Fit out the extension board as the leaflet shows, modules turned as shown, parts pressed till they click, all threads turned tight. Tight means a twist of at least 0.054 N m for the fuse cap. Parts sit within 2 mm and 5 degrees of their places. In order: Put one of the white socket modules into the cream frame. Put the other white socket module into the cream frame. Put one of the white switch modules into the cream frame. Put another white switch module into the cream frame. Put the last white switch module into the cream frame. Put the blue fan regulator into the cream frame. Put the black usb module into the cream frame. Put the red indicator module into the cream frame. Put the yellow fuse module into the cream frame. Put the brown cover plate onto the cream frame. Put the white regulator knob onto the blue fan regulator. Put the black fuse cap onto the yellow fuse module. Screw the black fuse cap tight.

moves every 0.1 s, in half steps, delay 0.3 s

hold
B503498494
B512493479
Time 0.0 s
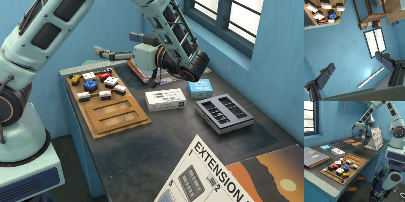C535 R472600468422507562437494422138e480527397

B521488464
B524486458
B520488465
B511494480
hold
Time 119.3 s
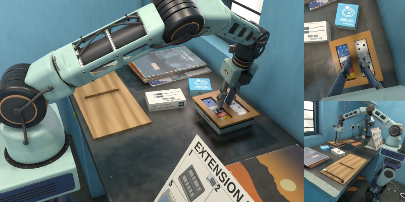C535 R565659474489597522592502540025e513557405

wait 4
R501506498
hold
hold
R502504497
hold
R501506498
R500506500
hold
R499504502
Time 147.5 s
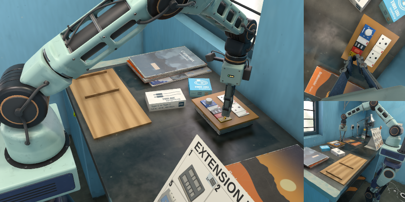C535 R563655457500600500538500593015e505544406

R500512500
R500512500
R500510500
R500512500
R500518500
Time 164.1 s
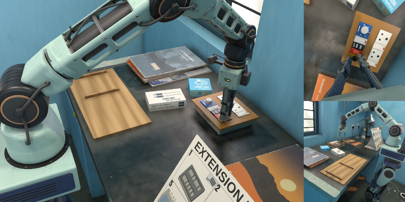C535 R562659457500600500550500587025e506545406

hold
R500500500500500500485
R499500502
hold
hold
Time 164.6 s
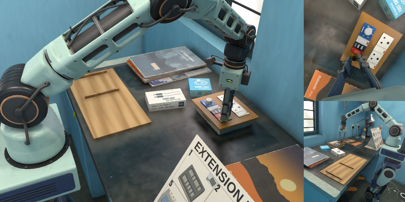C535 R563659457500600500542500591025e506546406

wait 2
R500502500500500500495
R500504500500500500504
hold
R500506500
hold
R500504500
R500504500500502500500
R500504500500512500500
R500504500500528500500
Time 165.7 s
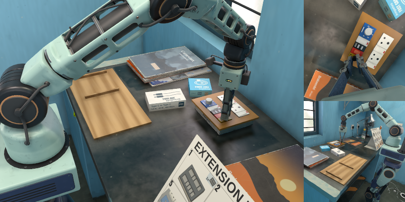C535 R562659457500600500542500591015e506546406

R500504500500554500500
R500504500500580500500
R500504500500594500500
R500504500500596500500
R500504500500596500500
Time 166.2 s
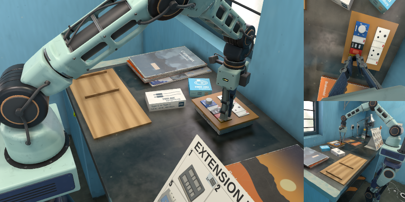C535 R562659457500600500567500574015e505545407

R500504500499596502500
R500504500499596502500
R500504500500596500500
R500504500500598500500
R502504501500598500500
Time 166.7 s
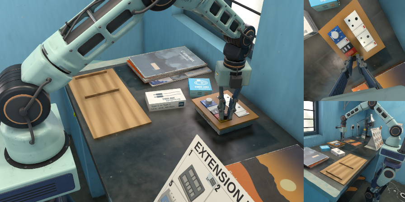C535 R562659457500600500599500486015e501543416

R502504501500596500500
R502504501500596500500
R502504501500596500500
R502504501500596500500
R502504501500596500500
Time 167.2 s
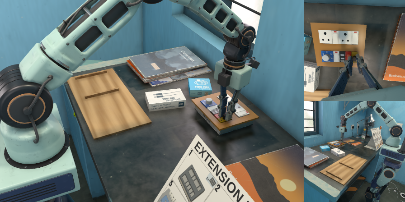C535 R562659457500600500559500419015e498542421

R502504501501596498500
R503504499501598498500
R503504499500596500500
R503504499500596500500
R503504499500596500500
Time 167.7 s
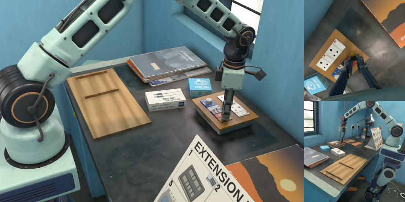C535 R562659457500600500465500406015e494542429

R503504499500596500500
R503504499498598499500
R502504501499596497500
R501504503501590498504
R502504501500570500500
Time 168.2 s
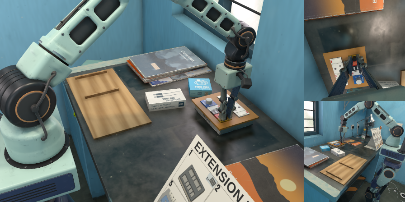C535 R562659457499600500408499460015e491544434

R502502501500542500500
R503502499500520500500
R503502499500508500500
hold
hold
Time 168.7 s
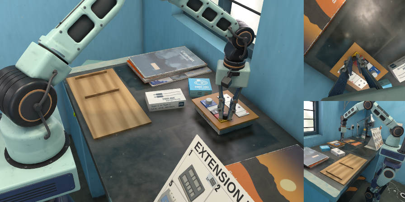C535 R562660457500600500402500520015e488546440

hold
hold
R500500500500500500515
hold
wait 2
R500498500500500500515
